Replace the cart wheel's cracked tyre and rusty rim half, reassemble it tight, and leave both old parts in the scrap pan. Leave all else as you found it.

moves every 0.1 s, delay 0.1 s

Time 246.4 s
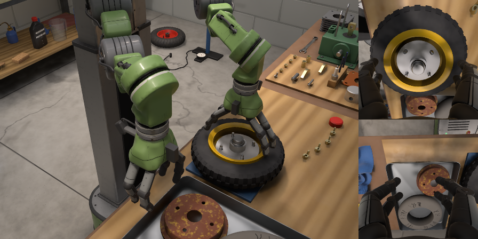C538 R484648382500600501559500581072t519456647i518544647m482544647r482456647e463610452 L536663441500600500581500441126t518588638i518412638m482412638r482587638e521600517

L500489501i500501500
Lt500499501i500501501
Lt500499501
hold
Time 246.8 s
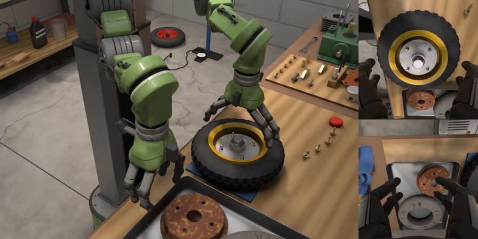C538 R484648382500600501559500581072t519456647i518544647m482544647r482456647e463610452 L536658441500600500581500441126t518591635i518409635m482410635r482590635e521598516

hold
L510499506t500497502i500504503m500502502r500498502
L522500511t500492506i500509506m500507506r500493506
L536500517t500489508i500513508m500510508r500490508
L546500521t500489508i500512508m500512508r500489508
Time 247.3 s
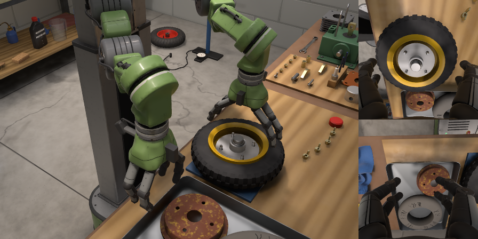C538 R484648382500600501559499581072t519456647i518544647m482544647r482456647e463610452 L540658442500600500581500441126t518588637i518412638m482411637r482589637e522599517

L554499524t500490506i500511506m500514507r500487507
L558500526t500490504i500510504m500514505r500486505
L561500527t500491502i500512502m500512503r500487503
L561500526i500511501m500510501r500490501
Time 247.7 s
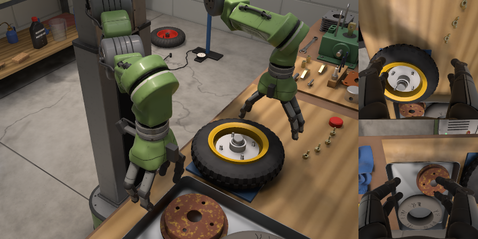C538 R484648382500600500559500581072t519456647i518544647m482544647r482456647e463610452 L561658451499600500581501441126t518575646i518426646m482426646r482574646e530600522

L560501527t500496500i500512500m500511500r500488500
L560502527t500496499i500511499m500510499r500489499
L559507526t500492499i500511499m500510499r500489499
L558512525t500490500i500511500m500511500r500489500
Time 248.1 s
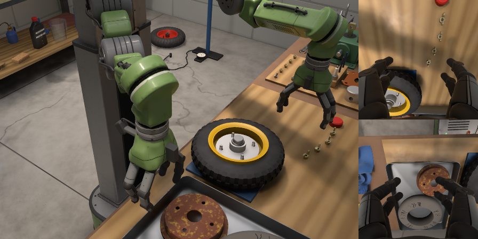C538 R484648382500600500559500581072t519456647i518544647m482544647r482456647e463610452 L586659461499600500581501441110t518567647i518441647m482440647r482559647e542599524

L552515524t500490500i500513500m500512500r500488500
L545514520t500491500i500513500m500512500r500487500
L534512516t500491500i500512500m500512500r500488500
L524508511t500491500i500512500m500512500r500488500
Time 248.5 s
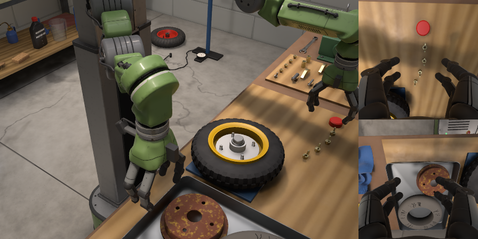C538 R484648382500600500559500581072t519456647i518544647m482544647r482456647e463610452 L608665470499600500581501441084t518555647i518455646m482454647r482545647e554597524

L511504506t500491500i500512500m500512500r500488500
L504500503t500490500i500512500m500512500r500488500
Lt500490500i500512500m500512500r500488500
Lt500488500i500512500m500512500r500488500
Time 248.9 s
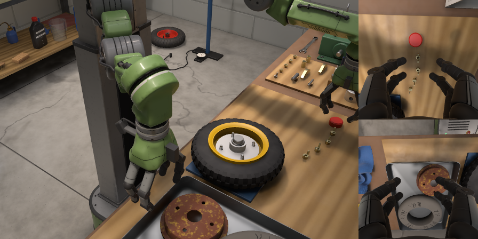C538 R484648382500600500559500581072t519456647i518544647m482544647r482456647e463610452 L615667473500600500581501441059t518544647i518469647m482467647r482532647e558596524

Lt500488500i500512500m500512500r500488500
Lt500488500i500505500m500510500r500495500
Lt500488500i500505500m500505500r500495500
Lt500488500i500503500m500504500r500496500
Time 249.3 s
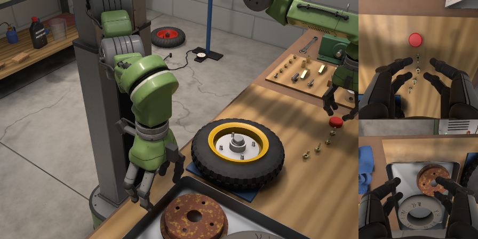C538 R484648382500600500559500581072t519456647i518544647m482544647r482456647e463610452 L615667473500600500581500441031t518529647i518482647m482481647r482519647e558596524

Lt500498500i500504499m500505499r500496499
Lt500490496i500518493m500518493r500482493
L499499501t500496500i500501500m500501500r500499500
L498500500t500492498i500508497m500508497r500492497
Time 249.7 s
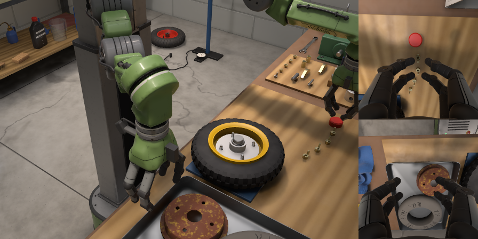C538 R484648382500600500559500581072t519456647i518544647m482544647r482456647e463610452 L615667473500600500581500441016t518520646i518488645m482488645r482513645e558596524

Lt500485494i500517491m500517491r500483491
L499499501t500502501i500495502m500495502r500504502
Lt500504503i500489505m500490504r500509504
Li500488505
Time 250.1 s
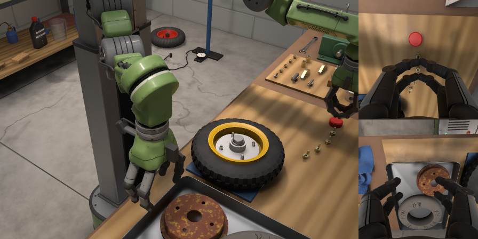C538 R484648382500600500559500581072t519456647i518544647m482544647r482456647e463610452 L615667472500600500581500441000t518510643i518497642m482494643r482506643e558596524

L499505502t500503501i500493502m500494501
L499514502r500503500
L499521502t500501500
L500525502500499500500i500499500m500499500r500501500
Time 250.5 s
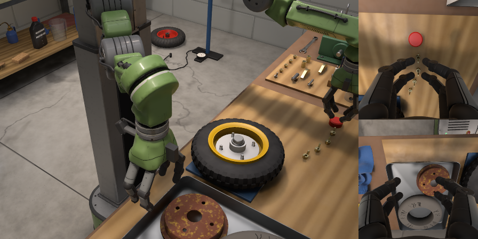C538 R484648382500600500559500581072t519456647i518544647m482544647r482456647e463610452 L615669473500600500581500441015t518516646i518485647m482485646r482515647e558597524

L500524502
L500520502
L499516501
L499513501
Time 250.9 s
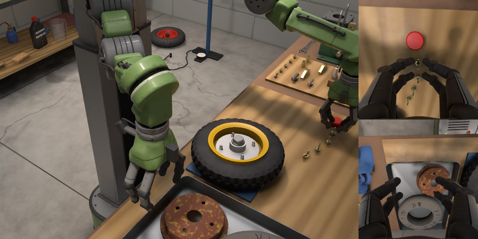C538 R484648382500600500559500581072t519456647i518544647m482544647r482456647e463610452 L615679473499600501581501442016t518516647i518484647m482484646r482516647e559598523

L499510502
hold
hold
hold
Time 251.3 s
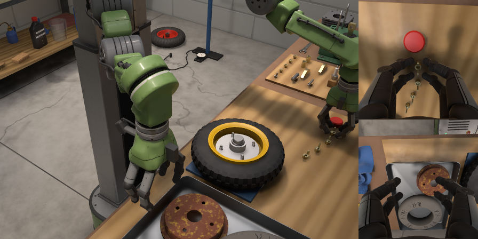C538 R484648382500600500559500581072t519456647i518544647m482544647r482456647e463610452 L615684473500600501581501442016t518516647i518484647m482484646r482516647e560598522

Lt500495500i500505500m500504500r500495500
hold
Lt500495500i500505500m500504500r500495500
Lt500495500i500505500m500505500r500494500
Lt500495500i500505500r500495500
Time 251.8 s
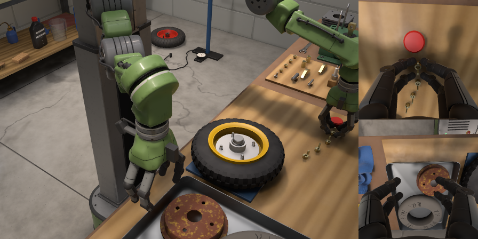C538 R484648382500600500559500581072t519456647i518544647m482544647r482456647e463610452 L615684473500600500581500442007t518511647i518488647m482487646r482512647e560598522

Lt500495500i500505500m500505500r500494500
Lt500496500i500505500m500505500r500495500
Lt500499499i500503499m500502499r500498499
Lt500495497i500509495m500508496r500492495
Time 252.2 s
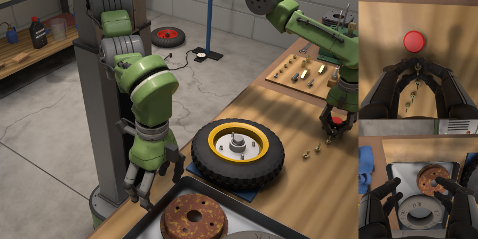C538 R484648382500600500559500581072t519456647i518544647m482544647r482456647e463610452 L615683473500600500581500442000t518507647i518492648m482491647r482507648e560598522

Lt500490495i500515492m500513493r500486492
Lt500488494i500517491m500516492r500483491
Li500515492r500484492
hold
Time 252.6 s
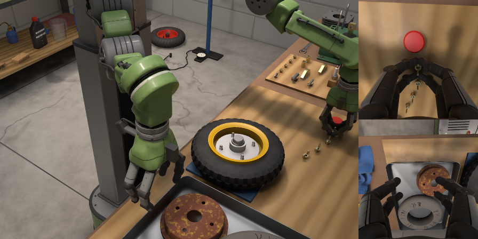C538 R484648382500600500559500581072t519456647i518544647m482544647r482456647e463610452 L615684473500600500581500442000t519506646i518494646m482492646r482506646e560598522

Li500515493
L499496501i500514493
L499491501t499494497i500509496m500510495r500489495
L499483501i500509496
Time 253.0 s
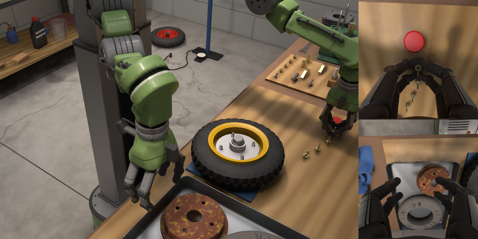C538 R484648382500600500559500581072t519456647i518544647m482544647r482456647e463610452 L615683473500600500581500442000t519505646i518495645m482492646r482506646e560598522

L499475502
L498464501
L496455501
L486454496500497500500t500492496i500512494m500513494r500486493
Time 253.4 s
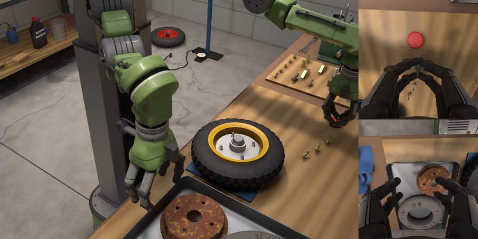C538 R484648382500600501559500581072t519456647i518544647m482544647r482456647e463610452 L615671472500600500581500442000t519505646i518495645m482492646r482506646e558598524

L469463490500492500500t500491496i500513494m500515494r500485493
L454476484500488500500t499490495i500514493m500516493r500484492
L445488480500486501500
L442495479500486501500e472506496
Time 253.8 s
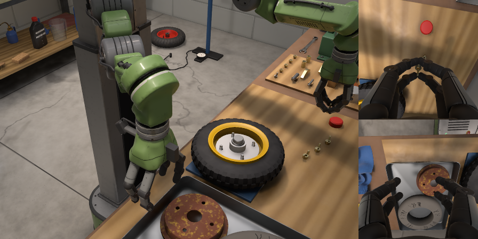C538 R484648382500600501559500581072t519456647i518544647m482544647r482456647e463610452 L601658468501600500588499452000t519505646i518496645m482492646r482506646e550597525

L442497479501486501500e473506496
L442497479500486501500e474503495
L442497479500485501500
L442497479500486501500
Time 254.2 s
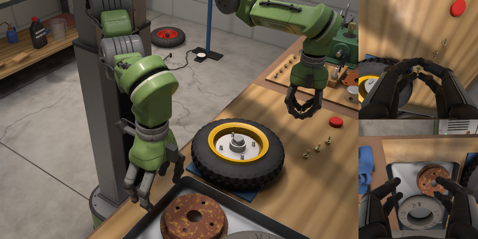C538 R484648382500600501559499581072t519456647i518544647m482544647r482456647e463610452 L578657459501600500595499470000t519505646i518496645m482492646r482506646e538599525

L443497480500486501500
L443497479500486501500
L443497479500486501500
L443496479500486501500
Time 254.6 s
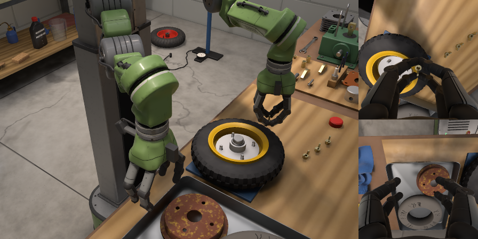C538 R484648382500600501559500581072t519456647i518544647m482544647r482456647e463610452 L554656450501600500599499490000t519505646i518496645m482492646r482506646e528598523

L444496480499486500500
L448497482499487500500
L456499485500488501500
L468504489500491501500
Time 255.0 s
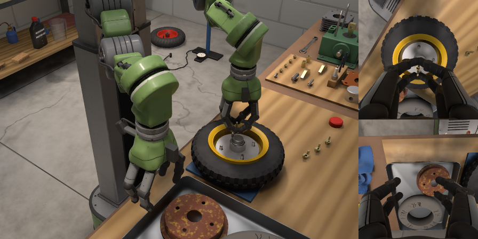C538 R484648382500600500559500581072t519456647i518544647m482544647r482456647e463610452 L532655442501600500600499509000t519505646i518496645m482492646r482506646e519595519

L480512493
L490518498
L497518500499499500500
L500514502
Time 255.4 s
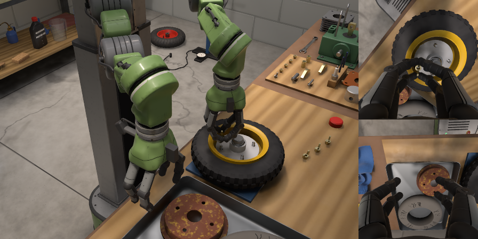C538 R484648382500600500559500581072t519456647i518544647m482544647r482456647e463610452 L525660439500600501599500515000t519505646i518496645m482492646r482506646e516595516

L500506502
hold
hold
hold
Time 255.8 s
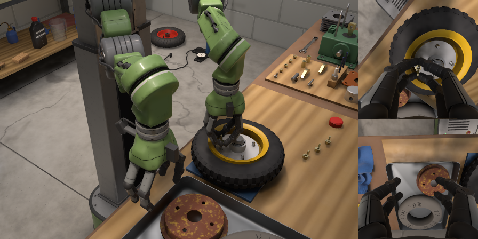C538 R484648382500600500559500581072t519456647i518544647m482544647r482456647e463610452 L525663439501600500599499516000t519505646i518496645m482492646r482506646e516597516

hold
L500500502
L500501503
L499502503
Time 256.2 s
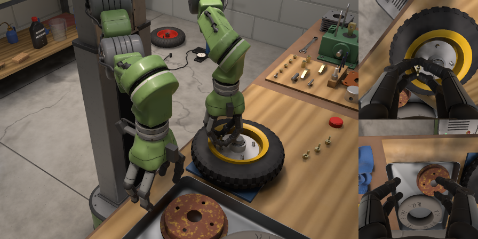C538 R484648382500600501559500581072t519456647i518544647m482544647r482456647e463610452 L525663439500600500599500516000t519505646i518496645m482492646r482506646e516597516

L499503502
L499504501
L500503501
L500503502
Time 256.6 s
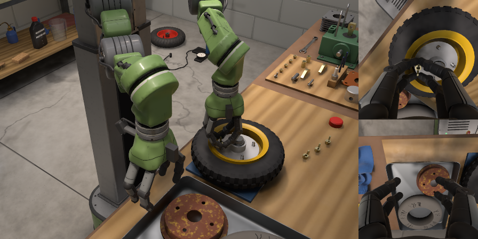C538 R484648382500600500559500581072t519456647i518544647m482544647r482456647e463610452 L525665439500600500599500516000t519506646i518495646m482492646r482506646e516598516

L500504502
L500504502
hold
hold
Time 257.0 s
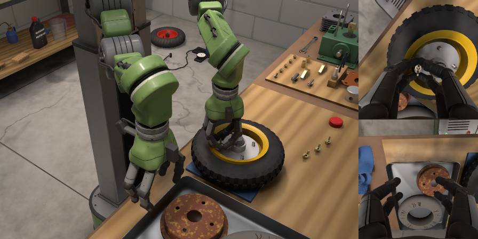C538 R484648382500600500559500581072t519456647i518544647m482544647r482456647e463610452 L525666439500600500599500516000t519506646i518495646m482492646r482506646e516598516

hold
Lt499492496i500512494m500514494r500486494
Lt499499498i500504497m500506497r500495497
Lt499507501i500493501m500496500r500505500
Lt499509501i500489501m500493500r500509500
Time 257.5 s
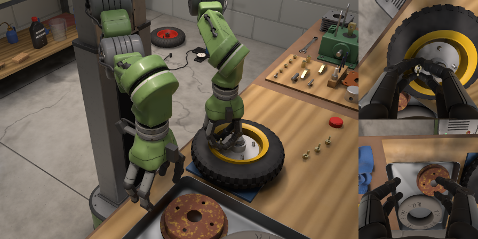C538 R484648382500600500559500581072t519456647i518544647m482544647r482456647e463610452 L525666439500600500599500516000t519507645i518496645m482491646r482507646e516598516

Lt500510501i500488502m500493500r500509500
Lt500506501i500493501m500495501r500507501
Lt500502500m500496501r500503501
Lt500499500i500496501
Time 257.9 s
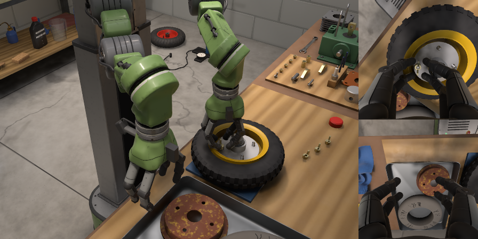C538 R484648382500600500559500581072t519456647i518544647m482544647r482456647e463610452 L525666439500600500599500516013t518516647i518487646m482486646r482515646e516598516

L499497501m500497501
L499492501i500496502m500496502
L499485501m500497501r500499500
L500478502i500500501m500501500
L508476504i500501499
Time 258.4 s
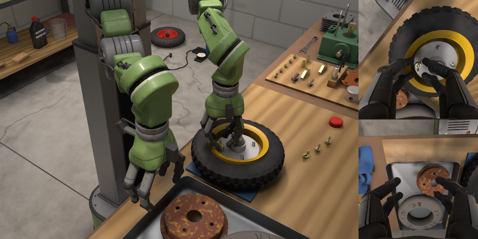C538 R484648382500600501559500581072t519456647i518544647m482544647r482456647e463610452 L525663439501600500599499516016t518515647i518483647m482483647r482516647e516597516

R500499502 L523478508i500502499
L540486513
L555495517
L562502520
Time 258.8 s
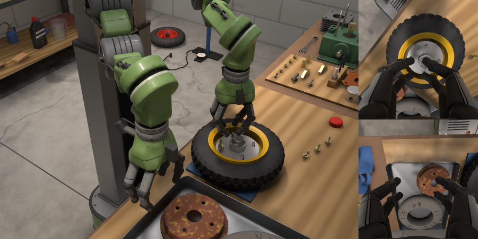C538 R484648382500600501559499581072t519456647i518544647m482544647r482456647e463610452 L533655441501600499599500516015t518515647i518484647m482484647r482515647e519595518

L564504520
L563505520500500500500
L563504520
L563505520500502499500
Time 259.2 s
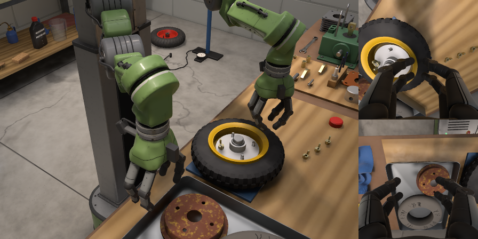C538 R485648382500600500559500581072t519456647i518544647m482544647r482456647e463610452 L559657449500600500599500516014t518515647i518485647m482484647r482515647e530596521

L562506519500505499500
L559509519500516499500
L556512518500532499500
L550514516500541499500
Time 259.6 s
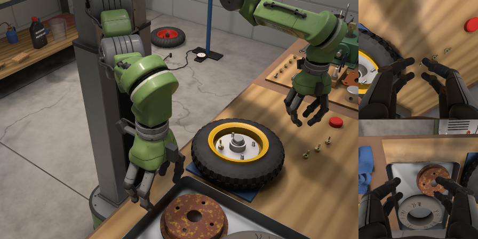C538 R484648382500600500559500581072t519456647i518544647m482544647r482456647e463610452 L584660456499600500600501506014t518515647i518485647m482484647r482515647e542595520

L544513514499541499500
L536511512499534499500e522501498
L527509509499526499500e518501498
L516505506500517499500
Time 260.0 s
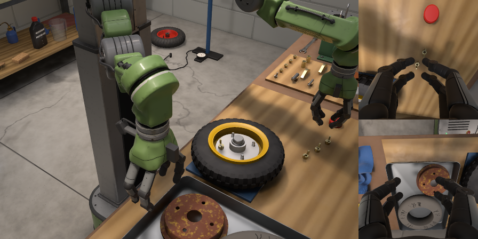C538 R485648382500600500559500581072t519456647i518544647m482544647r482456647e463610452 L603665462499600500589501454014t518515647i518485647m482484647r482515647e552595519

L507501503
hold
hold
L499499501499500500500
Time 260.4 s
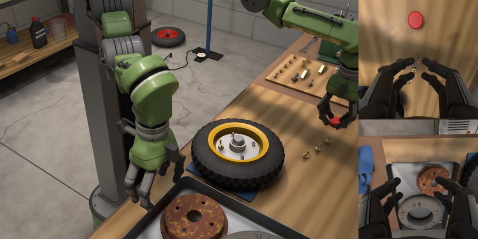C538 R484648382500600501559500581072t519456647i518544647m482544647r482456647e463611452 L608667463500600500581500441014t518515647i518485647m482484647r482515647e555595519

hold
hold
L499509502t500501500i500499500r500501500
L499518502500499500500
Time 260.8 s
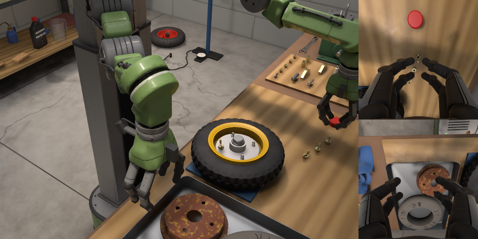C538 R484648382500600500559500581072t519456647i518544647m482544647r482456647e463611452 L608667463500600500581500441014t518515647i518485647m482484647r482515647e555595519

L499525502500498500500
L499524500
L499522501500499500500
L499518501
